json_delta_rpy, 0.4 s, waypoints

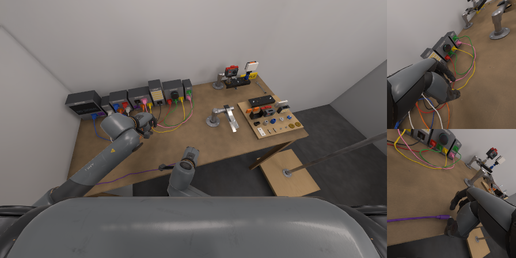R 338 23 838, 6 1 -100, 95 -31 6, 11, tips 18 26 107, 25 64 108, 6 44 75, -13 40 66. L 458 206 943, 5 -3 -100, -98 20 -5, 15, tips 20 -27 124, 25 -68 124, 6 -49 119, -12 -33 68. Base. Head 0 58. Camera 119 0 1484, 53 0 -85, 0 -100 0

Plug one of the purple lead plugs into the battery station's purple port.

{"right": {"position": {"x": -1.1, "y": 2.3, "z": -5.2}, "rotation": {"roll": 0.1, "pitch": 0.1, "yaw": 1.1}, "grip": 0.12, "thumb": {"thumb_x": -0.1, "thumb_y": 0.6, "thumb_z": 0.5}, "index": {"index_x": 0.2, "index_y": 2.9, "index_z": 1.0}, "middle": {"middle_x": 0.0, "middle_y": -0.1, "middle_z": 0.6}, "ring": {"ring_x": -0.4, "ring_y": 0.1, "ring_z": 0.0}}, "left": {"position": {"x": -0.1, "y": 0.1, "z": -0.1}, "grip": 0.15, "thumb": {"thumb_x": 0.1, "thumb_y": 0.2, "thumb_z": 0.0}, "index": {"index_x": -0.3, "index_y": 0.6, "index_z": 0.0}, "middle": {"middle_x": 0.0, "middle_y": 0.4, "middle_z": -0.6}, "ring": {"ring_x": -0.2, "ring_y": 0.1, "ring_z": 0.0}}, "base": {"forward": 0.2, "left": 0.0, "turn_left": 0.0}}
